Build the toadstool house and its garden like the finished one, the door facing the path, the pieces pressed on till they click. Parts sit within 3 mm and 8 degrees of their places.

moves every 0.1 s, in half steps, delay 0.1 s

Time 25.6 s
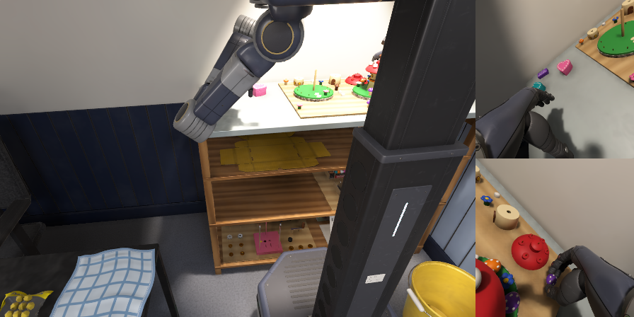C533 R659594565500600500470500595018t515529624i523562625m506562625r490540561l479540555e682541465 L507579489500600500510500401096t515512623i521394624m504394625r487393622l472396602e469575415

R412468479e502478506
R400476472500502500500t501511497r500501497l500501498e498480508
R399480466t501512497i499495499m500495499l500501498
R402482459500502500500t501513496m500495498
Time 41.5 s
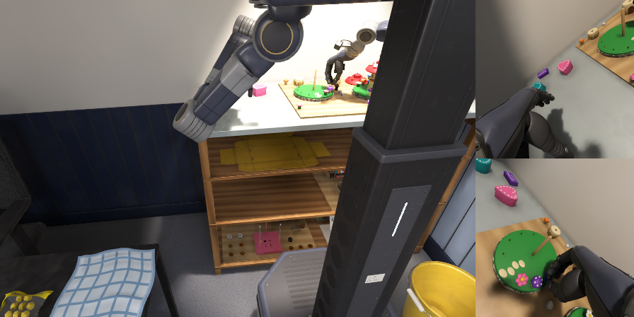C533 R599590532500600501458499591016t515532624i525562626m506564625r491540562l479539556e679535470 L507579489500600500510500401096t515512623i521394624m504394625r487393622l472396602e469575415

R550498434500478500500m500504500r500500502l500501503
R554502426500476500500r500500502l500501501e554488422
R557502422497476499500
R557502422497476499500
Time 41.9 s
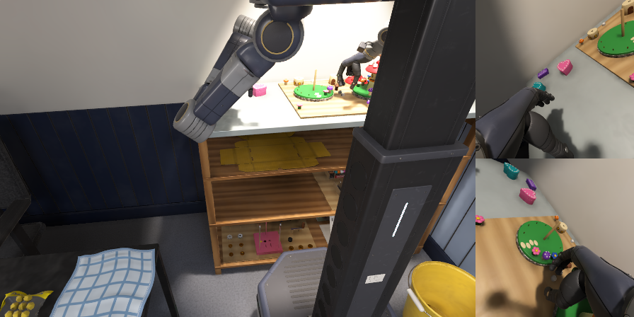C533 R610589518500600501444499583032t515523624i524570626m506570625r490540566l478539560e690534455 L507579489500600500510500401096t515512623i521394624m504394625r487393622l472396602e469575415

R553502424500476500500
R551504431500476500500
R544504440500480500500e518486421
R531504456499486498500
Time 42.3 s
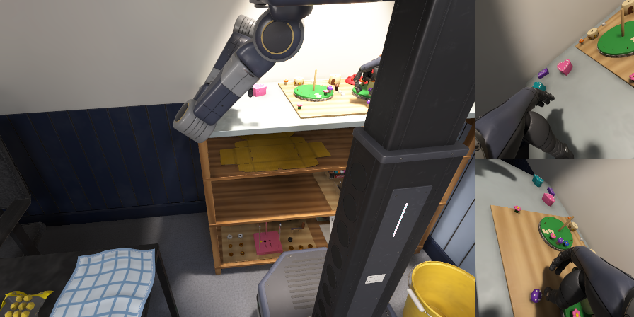C533 R622590502499600501430499571032t515523624i524570626m506570625r490540566l478539560e698532434 L507579489500600500510500401096t515512623i521394624m504394625r487393622l472396602e469575415

R519504474499492498500
R508504490
R501502497498498501500
hold
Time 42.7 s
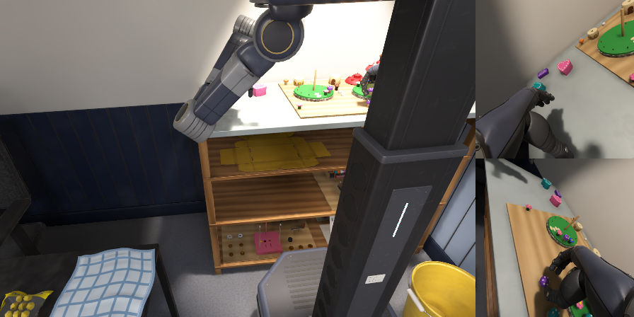C533 R626591497500600500426500567032t515523624i524570626m506570625r490540566l478539560e700530425 L507579489500600500510500401096t515512623i521394624m504394625r487393622l472396602e469575415

hold
R501506497
R501516497
R502526499
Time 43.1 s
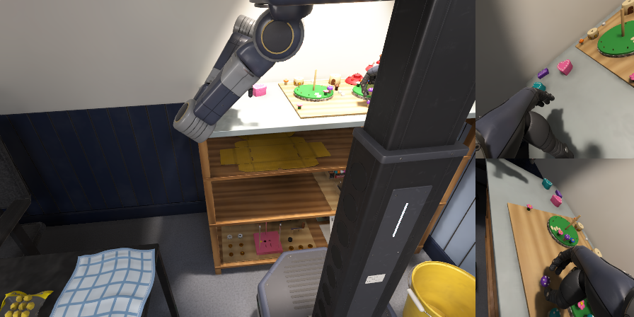C533 R626592497500600500426500567032t515523624i524570626m506570625r490540566l478539560e700531425 L507579489500600500510500401096t515512623i521394624m504394625r487393622l472396602e469575415

R502530499
R499524498
R499516498501500497500
hold
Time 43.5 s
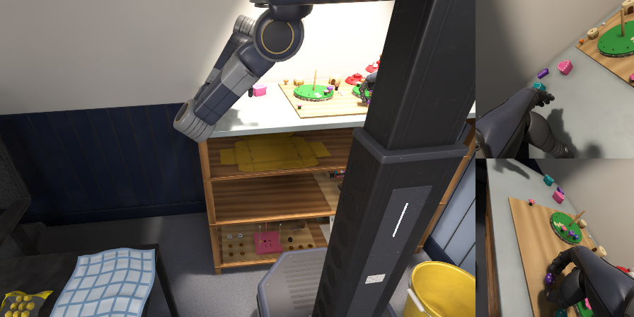C533 R626598497500600500426500567032t515523624i524570626m506570625r490540566l478539560e699534425 L507579489500600500510500401096t515512623i521394624m504394625r487393622l472396602e469575415

R501500497500500500500
hold
Rt500505500i500494499m500496500
hold
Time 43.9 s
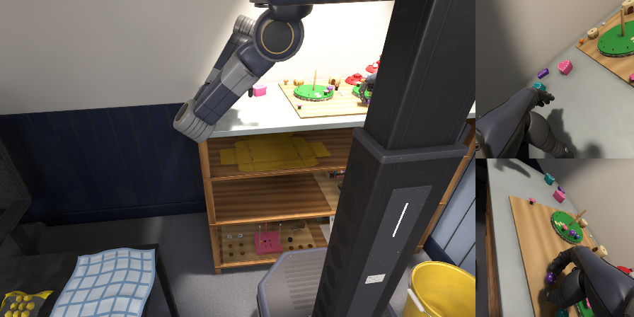C533 R626598497500600500426500567032t515523624i524570626m506570625r490540566l478539560e699535425 L507579489500600500510500401096t515512623i521394624m504394625r487393622l472396602e469575415

Rt500505500i500494500m500496500
Rt500504500i500496500m500496500
Rt500504500i500496500m500496500
R499500498t500499500i500499500m500496500
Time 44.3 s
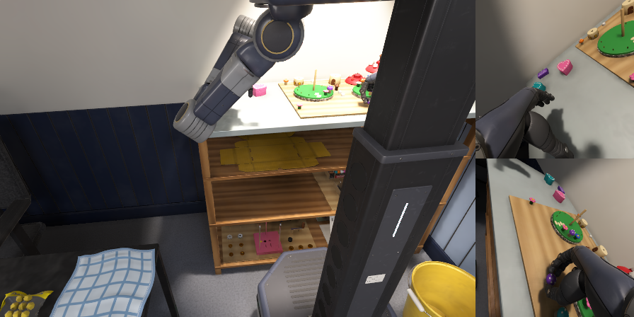C533 R626598497500600500426500567021t515528624i524564625m506565625r490540566l478539560e699535425 L507579489500600500510500401096t515512623i521394624m504394625r487393622l472396602e469575415

Rm500495500
Rt500504499i499498500m500499500
Rt501511498i499496499m500499499r500500498l501500498
Rr500500497
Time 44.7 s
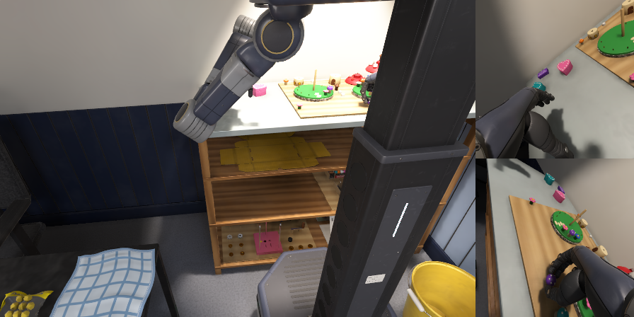C533 R626599497500600500426500567020t515528624i524563626m506562626r490540566l478539560e699535426 L507579489500600500510500401096t515512623i521394624m504394625r487393622l472396602e469575415

R499492498t501511497i500495498m500497498l501500497
R497482499i499494498m500495498r500500497
R486472504t501510497i499493498r500500497l500500498
R464466511l500500498e499484542
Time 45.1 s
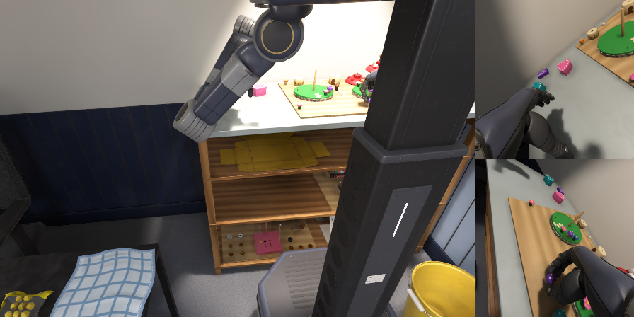C533 R625596497500600500426500567018t515530624i524563625m506563625r490540563l479540557e699534426 L507579489500600500510500401096t515512623i521394624m504394625r487393622l472396602e469575415

R442466521t501511497r500500497l500500498e489488571
R424472533500502500500e479494595
R415476541r500500497l500501498e466496608
R413478545e454498609
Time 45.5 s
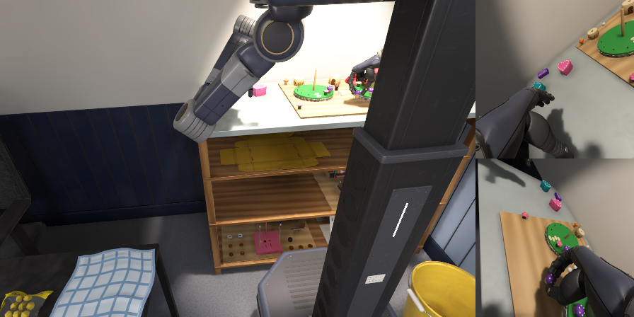C533 R611589504500600500426501568018t515530624i524563625m506563625r491540560l479540554e697531441 L507579489500600500510500401096t515512623i521394624m504394625r487393622l472396602e469575415

R415482549e445500603
R417484552503502501500r499501499l500501498e438496595
R419484555
R420486560500502500500t501512497i499493498m500495498
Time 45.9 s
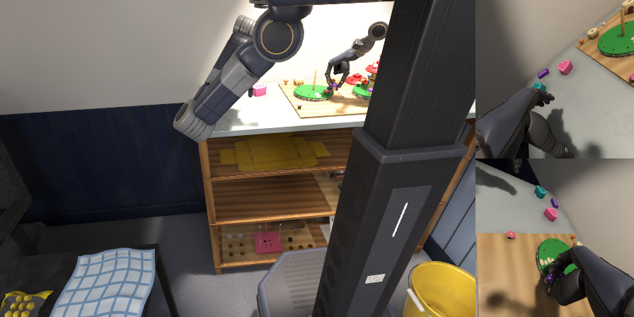C533 R592586516500600500427500568018t515530624i524563625m506563625r490540558l478541552e685530464 L507579489500600500510500401096t515512623i521394624m504394625r487393622l472396602e469575415

R425488564500502500500t501513497m500494498r500501499l500501499
R429488568t501514496i499492498
R436490573503502501500r500501499e429492551
R442494576r500502499e429492544
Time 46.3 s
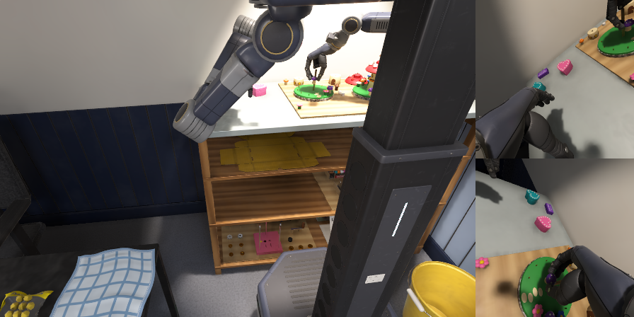C533 R576583531501600499428501569017t515530624i524562625m506562625r490541557l478542551e669530480 L507579489500600500510500401096t515512623i521394624m504394625r487393622l472396602e469575415

R458504571e434506534
R476516559e449516521
R490524540501502502500e471516510
R499526520
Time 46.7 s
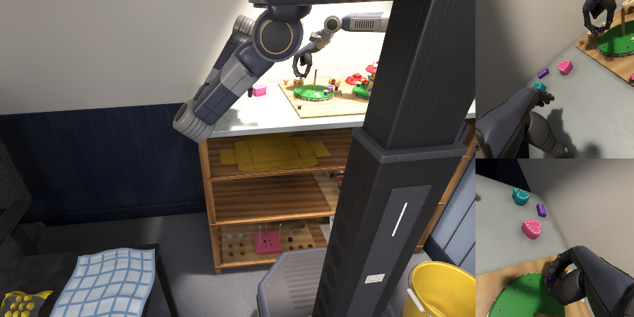C533 R567585546501600499428501570017t514530624i524562625m506563625r490543556l478542551e654530488 L506579489500600500510500401096t515512623i521394624m504394625r487393622l472396602e469575415

R503520505
R502508499
R503502498
Rt503514496
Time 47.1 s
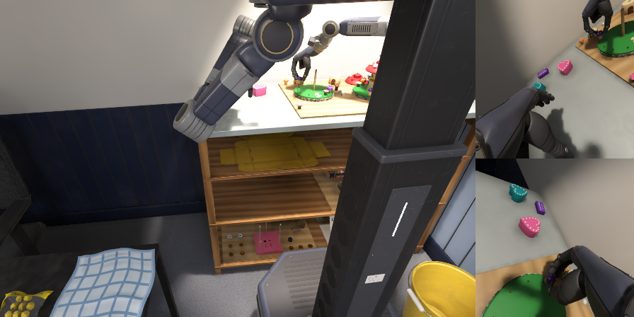C533 R567589547500600500429500570017t514530624i524562625m506563625r490543556l478542551e652533488 L507579489500600500510500401096t515512623i521394624m504394625r487393622l472396602e469575415

hold
hold
R499502498499502498500
R499504498498506497500
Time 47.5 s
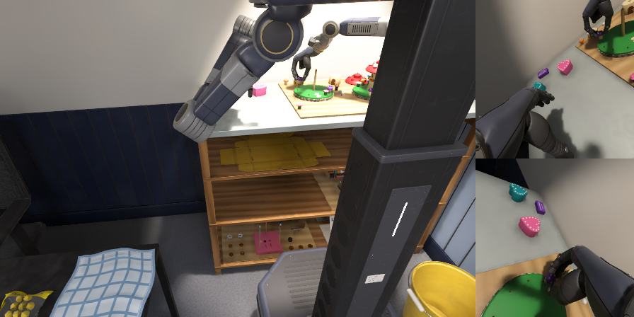C533 R567589547500600500429500570017t515530624i524562625m506562625r490543556l478542551e653533488 L507579489500600500510500401096t515512623i521394624m504394625r487393622l472396602e469575415

R499506498497510495500
R497508499496514493500
R497510499497510495500
R499510498501506497500
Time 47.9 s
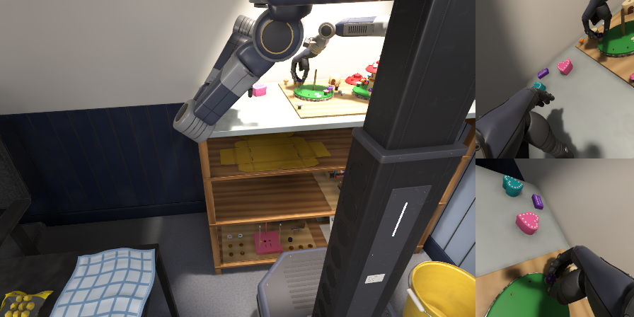C533 R566591547504600496435506576017t515530624i524562625m506562625r490543556l478542551e650532489 L507579489500600500510500401096t515512623i521394624m504394625r487393622l472396602e469575415

R502512499
R501512497500500500500t501511497i499494498m500496498
R501508497t500504499i499498499m500499499
R501502497t500499500i500501500m500501500
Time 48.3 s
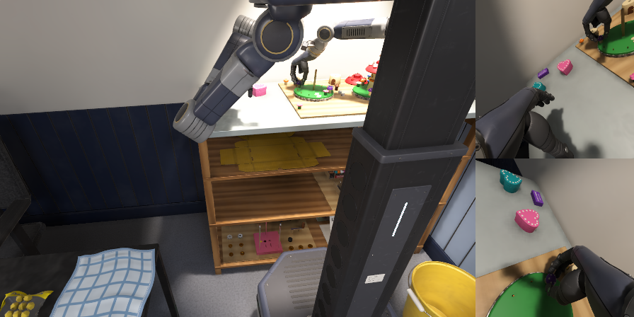C533 R566594548505600497436506577017t515530624i524562625m506562625r490543556l478542551e648533490 L507579489500600500510500401096t515512623i521394624m504394625r487393622l472396602e469575415

Rt500498500i500502500m500502500
Rt501497500i500503500m500503500
Rt501496500i500504500m500504500
hold
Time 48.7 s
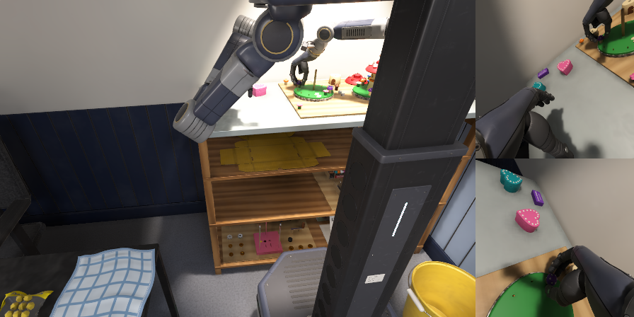C533 R566594547505600496436506577023t515527624i524565625m506565625r490543556l478542551e648533490 L507579489500600500510500401096t515512623i521394624m504394625r487393622l472396602e469575415

Rt500499500i500503500r500499504l501498502
Rl500499503
Rr500498507l501498506
R502496499l500499503
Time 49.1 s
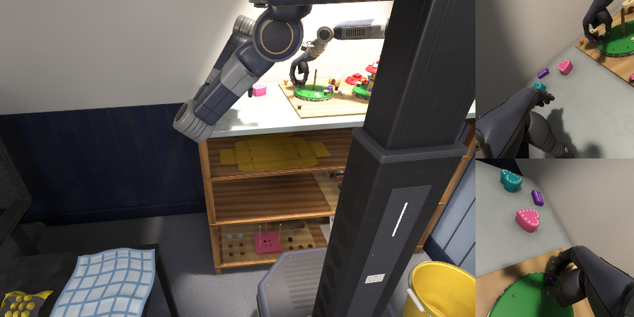C533 R566594547505600497436506577028t516525624i524568625m506568625r490542559l478541553e648533490 L507579489500600500510500401096t515512623i521394624m504394625r487393622l472396602e469575415

R503492498501500502500r500500503
R503488498502500503500t499505500i499496500m500497501r500499504l500499504
R502484496503500505500i499495500m500496501
R502482496503500505500t500505500i500495500m500496500e511490498
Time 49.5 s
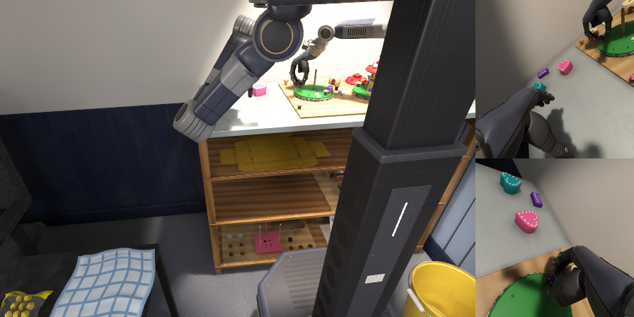C533 R567592547504600498436504577024t515527624i524567625m506567625r490540565l478539558e649533489 L507579489500600500510500401096t515512623i521394624m504394625r487393622l472396602e469575415

R503482498503500505500t500505500i500495500m500494500
R501486497t500504500i500495500m500494500
R501490497501500502500t500504500i500495500m500495500
R502494499501500502500t500505500i500495500m500494500
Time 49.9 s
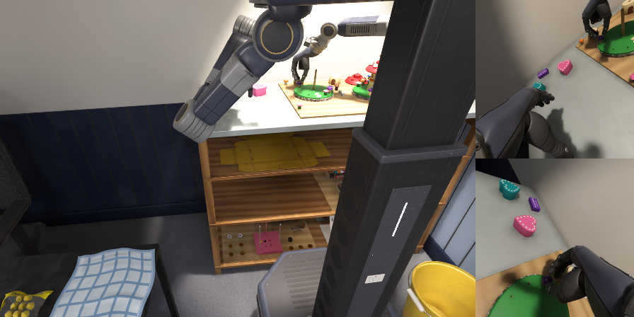C533 R567589547501600499436501577012t515533624i524561626m506560626r490540566l478539560e652531489 L507579489500600500510500401096t515512623i521394624m504394625r487393622l472396602e469575415

Ri500495500m500494500
R501502497t500505500i500494500m500495500
R501508497t500505500i500494500m500495500
R501512497t500505500i500495500
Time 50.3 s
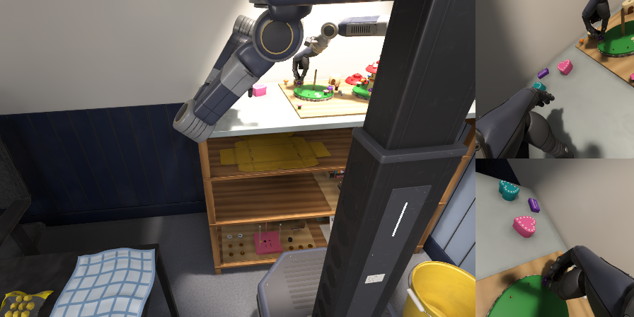C533 R567589547500600500436500577001t515538625i524554626m506553626r490540566l478539560e652532489 L507579489500600500510500401096t515512623i521394624m504394625r487393622l472396602e469575415

R502514499t500502499i500498499m500498499
R502518496t500507498i499495499m500496499r500501499l501500499
R502520496t501512495i498494497m500495498r500500497l501500497
R504522495t501516494i498492497m499494498
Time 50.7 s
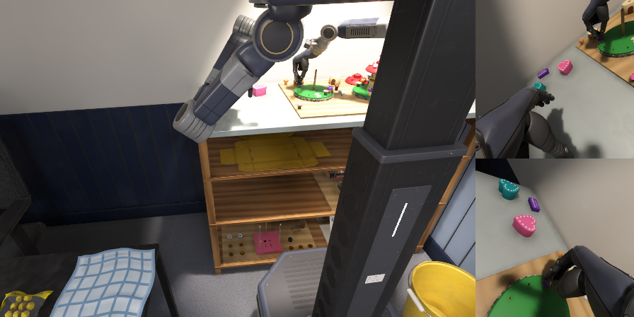C533 R566591548500600501436499577000t515540624i524551626m506550624r490540566l479539559e652533488 L507579488500600500510500401096t515512623i521394624m504394625r487393622l472396602e469575415

Rr500500497
Rr500500497l501500497
R504522495r500500497
Rr500500497
